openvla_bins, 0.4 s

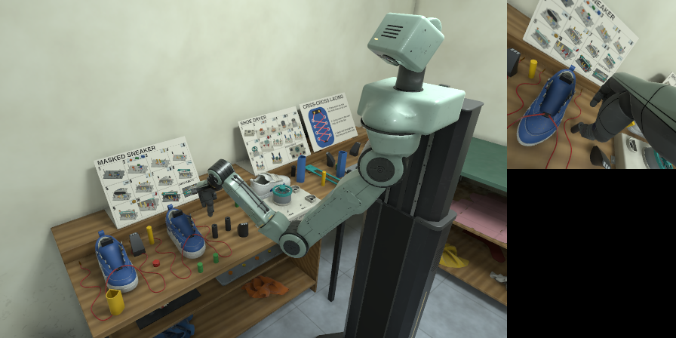R -187 157 1368, 0 86 51, -46 -45 76, 29, tips 19 23 149, 19 89 150, 8 52 90, -13 49 80. Base. Camera 952, -1 -88 -47

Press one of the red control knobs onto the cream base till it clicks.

65 153 92 128 101 113 64 128 128 128 128 128 128 128 128 128 128 128 128 128 128 128
